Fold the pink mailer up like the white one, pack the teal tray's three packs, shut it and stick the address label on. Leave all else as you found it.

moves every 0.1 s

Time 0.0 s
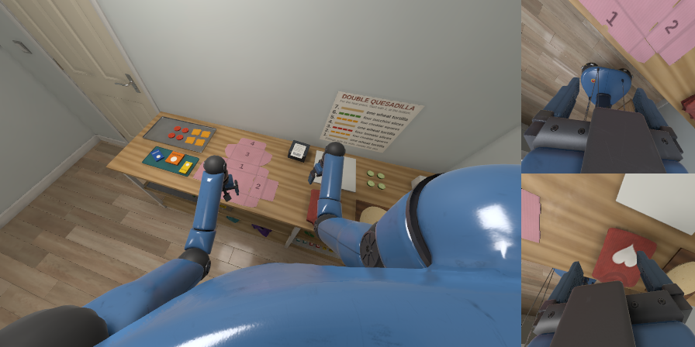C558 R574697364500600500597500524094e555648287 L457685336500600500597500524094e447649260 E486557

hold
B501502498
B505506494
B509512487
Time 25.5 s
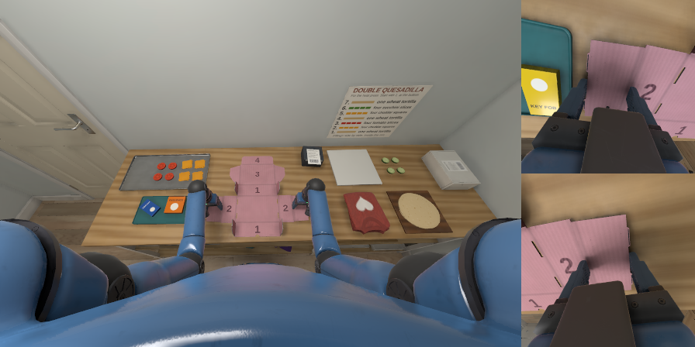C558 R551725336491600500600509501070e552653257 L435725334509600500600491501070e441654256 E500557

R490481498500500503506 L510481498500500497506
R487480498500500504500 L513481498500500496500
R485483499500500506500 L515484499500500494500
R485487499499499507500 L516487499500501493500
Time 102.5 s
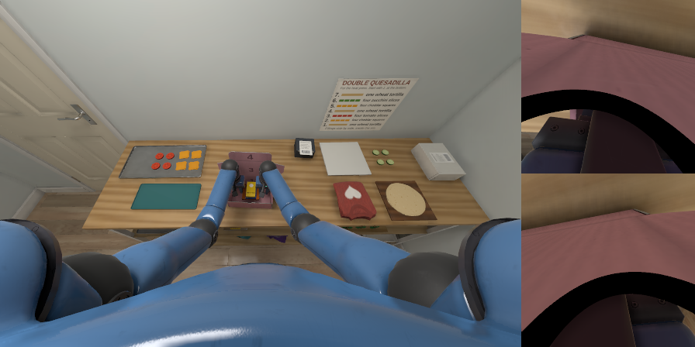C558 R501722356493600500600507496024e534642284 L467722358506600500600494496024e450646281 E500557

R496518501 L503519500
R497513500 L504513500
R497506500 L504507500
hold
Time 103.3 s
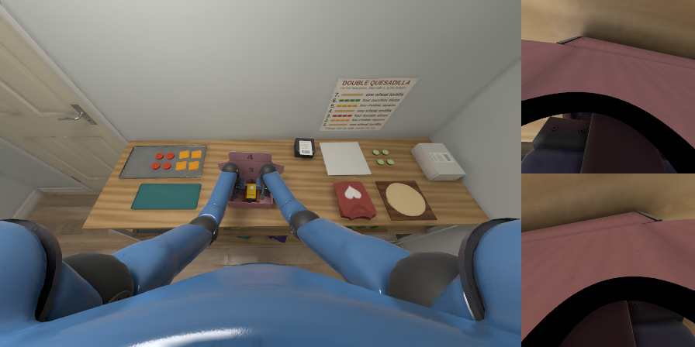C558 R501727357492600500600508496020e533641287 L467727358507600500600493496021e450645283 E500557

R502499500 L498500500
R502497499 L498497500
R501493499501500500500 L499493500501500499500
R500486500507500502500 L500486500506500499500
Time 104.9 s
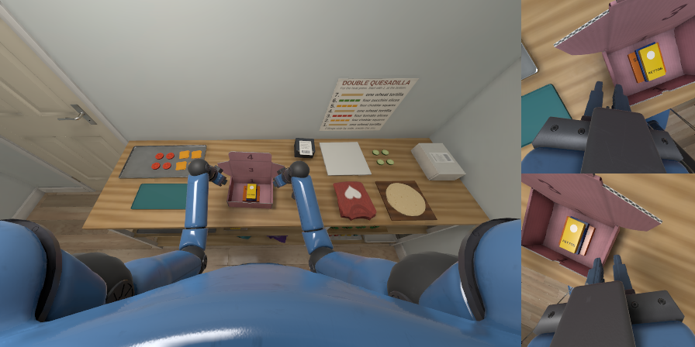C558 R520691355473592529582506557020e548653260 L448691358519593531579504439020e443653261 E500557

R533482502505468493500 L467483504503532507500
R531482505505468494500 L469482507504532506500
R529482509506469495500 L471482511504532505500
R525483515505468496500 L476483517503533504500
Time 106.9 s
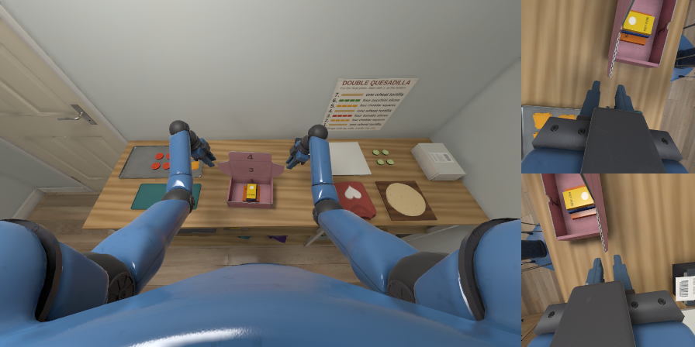C558 R531680373462593500504502600022e552638294 L439680377537593497496498400032e431631301 E500557

R471503500 L529503498499501500500
R472503501 L527503498
R475503500499500500500 L524502498
R483502500 L517502499
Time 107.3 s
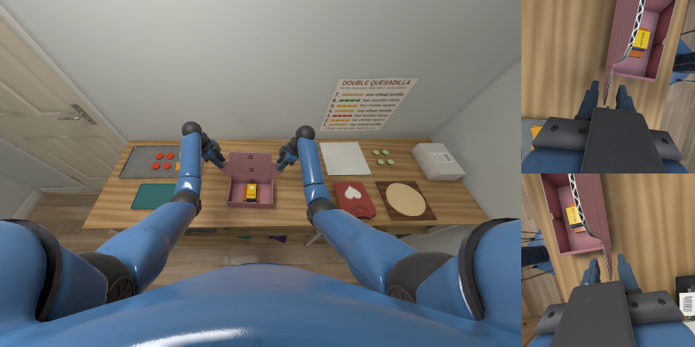C558 R519682373463593499504503600032e548638294 L450681376537593496495497400032e436633299 E500557

R493500500 L508501499
R499499499
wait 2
R500500500
R500500500500500500468 L500499500500500500468
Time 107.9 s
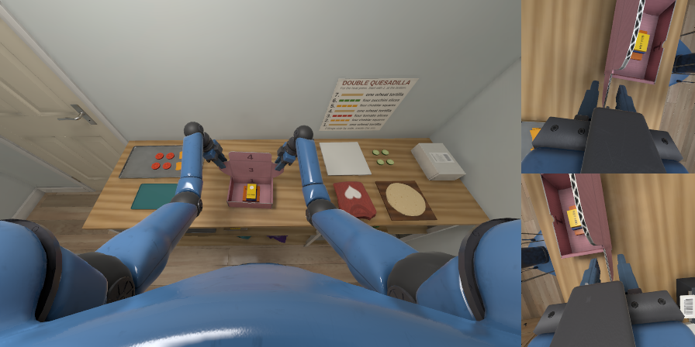C558 R518682373462593499504503600032e547637295 L451682376537593496495497400032e437633299 E500557

hold
hold
hold
hold
hold
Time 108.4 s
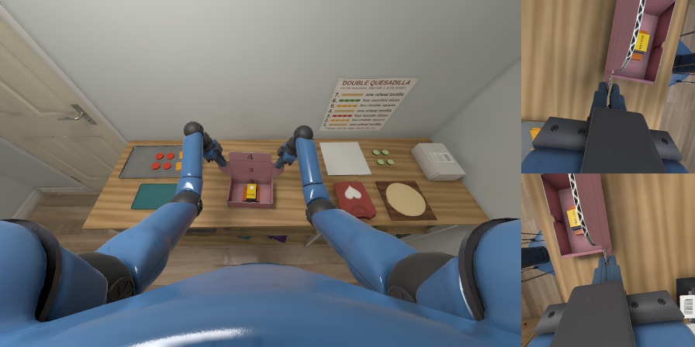C558 R518682373462593499504503600003e547637295 L451681376537593496495497400003e437633299 E500557

hold
hold
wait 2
R500500497500509500500 L500500497500491500500
R499500495500518499500 L500500495500482500500
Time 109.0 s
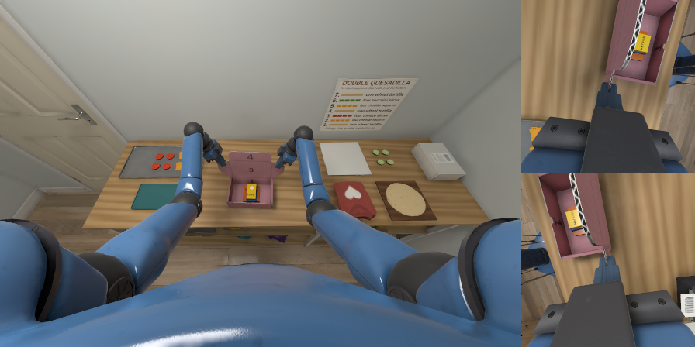C558 R518682373463593502510502599002e547639293 L451681376537593498501498400002e437635298 E500557

R499500494500522499500 L501500494500478501500
R498500494500524499500 L501500493500476501500
R497500494500526499500 L501500493500475501500
R497500494499527499500 L503500494500474501500
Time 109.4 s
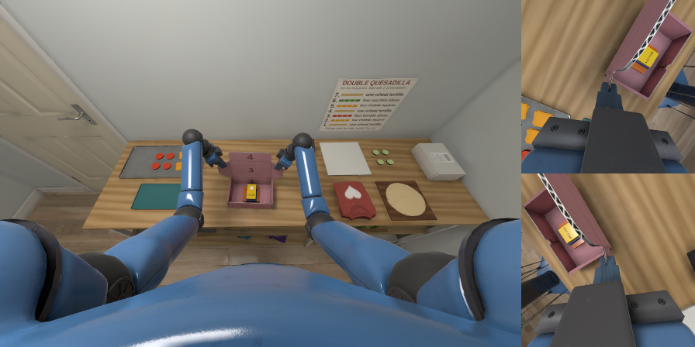C558 R518682371466593515545502590002e546644284 L451681373535593511535498406002e439641289 E500557

R496500494499527499500 L504500495499472501500
R495500494499528499500 L504500495499471501500
R495500495500528499500 L505500495500471501500
R494500496500529499500 L505500495500471501500
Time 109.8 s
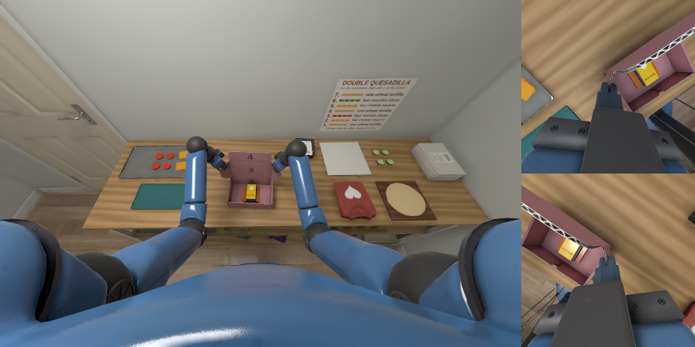C558 R516682368477593527578501563002e544648276 L453681371526593525572499430002e442647279 E500557

R493500496499529499500 L506500495500471500500
R493500497499529500500 L506500496500471500500
R493500498499529500500 L507500497500471500500
R493500498500529499500 L507500498500471500500
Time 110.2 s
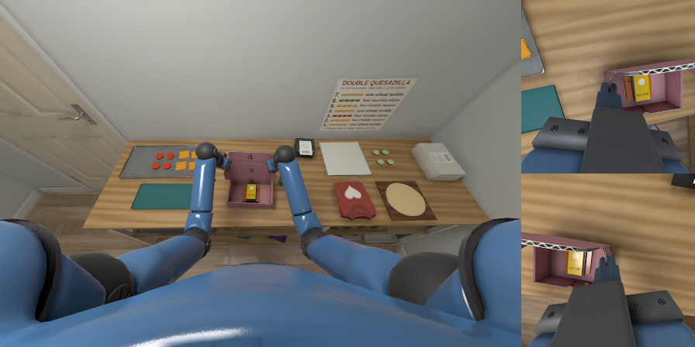C558 R513682367491593535597500523002e541649273 L456681369511594534595500468002e445649273 E500557

R493500499500529499500 L507500499500472500500
R493500499501526500500 L507501498501474500500
R495502493506516500500 L504503493507484499500
R498505487513505500500 L501505486513495499500
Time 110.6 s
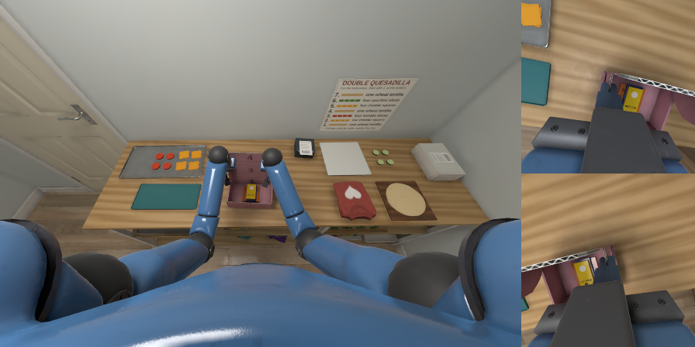C558 R511682365506592540599499486002e538649271 L458682368498592540600500504002e448651268 E500557

R499507482516500500500 L499507482516500499500
R499508481517500500500 L499508481517500499500
R499509482517500499500 L499509482518500499500
R499511484517500499500 L499510484518500499500
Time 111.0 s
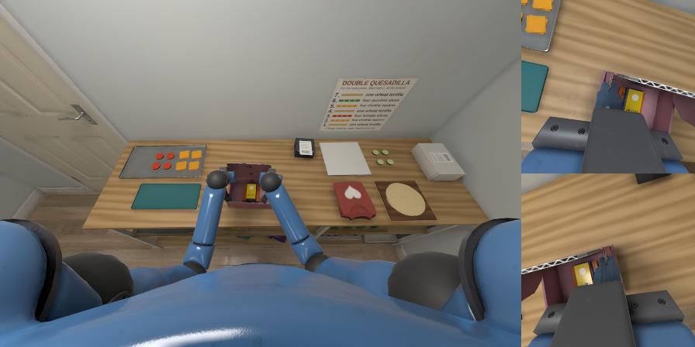C558 R510685359507578562599502486002e544654254 L458685361499578563600498504002e444655247 E500557

R500512485518500499500 L499511486518500499500
R500513486518500499500 L499512486518500499500
R500514486517500499500 L499513486517500499500
R500514486517500499500 L499513487517500499500
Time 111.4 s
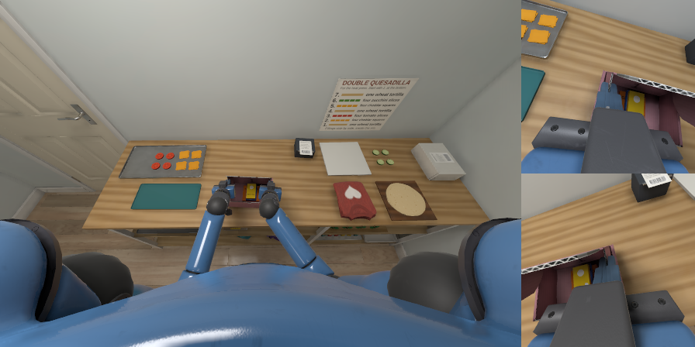C558 R510690352508558581599504488002e552655240 L457690354501558582600495503002e441654228 E500557

R500515488517500499500 L499513489516499500500
R500515490516500500500 L498513491516499500500
R501512493512500500500 L499510493513500499500
R501509496508500500500 L500507496508500499500
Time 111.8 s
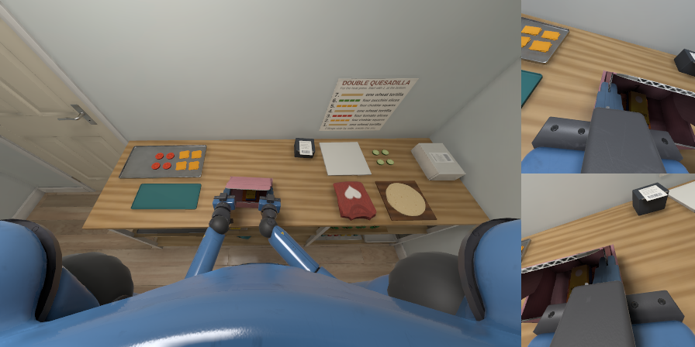C558 R509695348507537593599506490002e557655235 L457696350501537593600494501002e438652220 E500557

R501507497506501500500 L500505498506500499500
R501507497506501500500 L500505497506500499500
R501507497505501500500 L500506497505499500500
R501507497505500500500 L500506497505499500500
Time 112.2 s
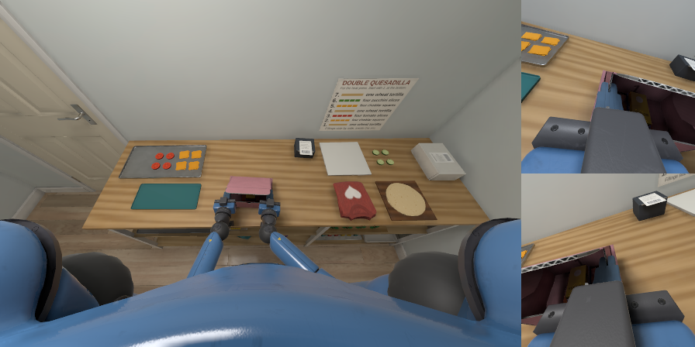C558 R509698346508528596599507490002e557655235 L457698348501528596600494501002e438652220 E500557

R501507497505500500500 L499508497505499499500
R501508497506501500500 L499509497506500499500
R501509498507501500500 L499509498507500500500
R501509498507501500500 L499508498507500500500
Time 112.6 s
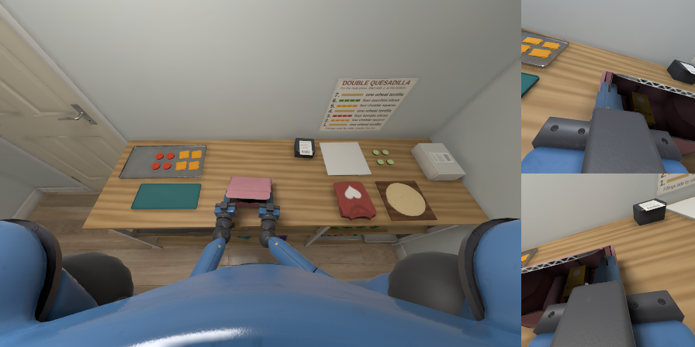C558 R509701345508517598599507491002e555655237 L457701347501517599600493500002e438653221 E500557

R501509498507501500500 L499508498507500499500
R501509498507501500500 L500509498507500499500
R501508498506500500500 L501507499506500499500
hold
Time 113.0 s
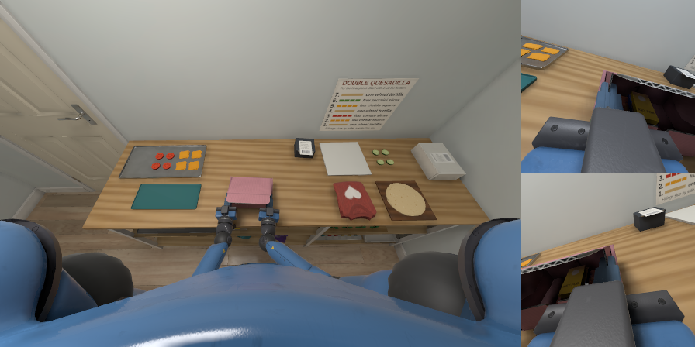C558 R509704344508505600599508492002e552655240 L457704346501506600600492499002e439654225 E500557

hold
L500500500
hold
L500500500500500500518
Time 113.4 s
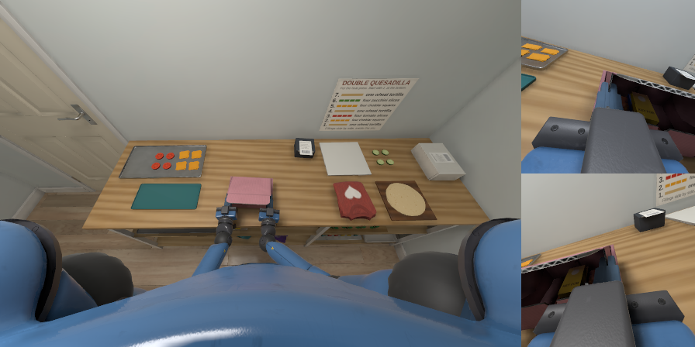C558 R509705344508505600599508492002e552655241 L457705346501505600600492499002e439654226 E500557

hold
hold
hold
hold
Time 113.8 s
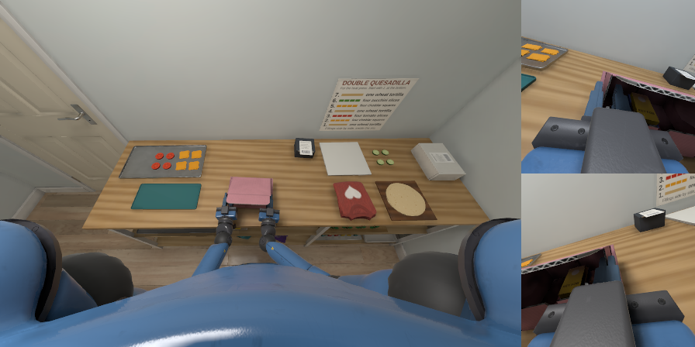C558 R509705344508505600599508492002e552655241 L457705346501505600600492499020e439654226 E500557

hold
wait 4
L500500495
L500499487
L500498479
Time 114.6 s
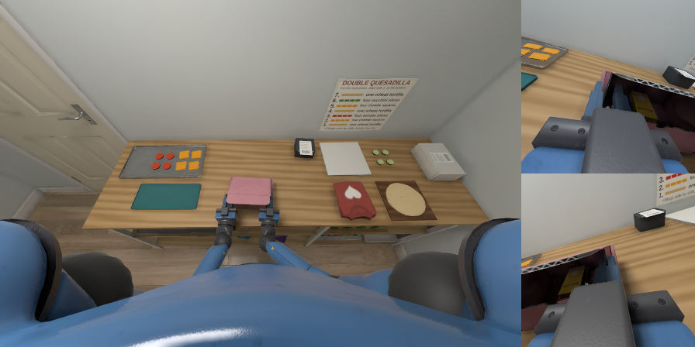C558 R509705344508505600599508492002e552655241 L457705343501505600600492499020e438653223 E500557

L499498473
L493497476500497503500
L483494487500492509500
L474491496499488513500
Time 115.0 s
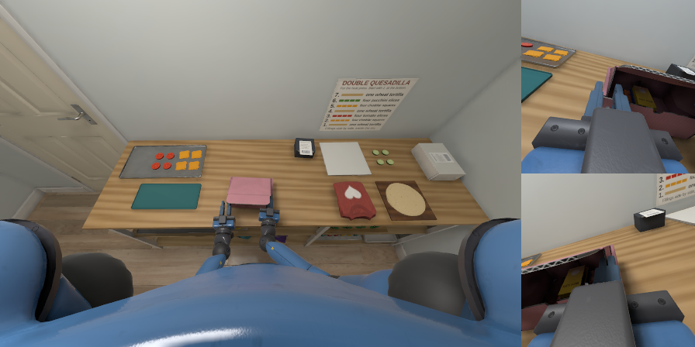C558 R509705344508505600599508492002e552655241 L454703334495506600600498505020e434651216 E500557

L469490498498485515500
L467487498496484516500
L467482500494483516500
L471475505493483514500
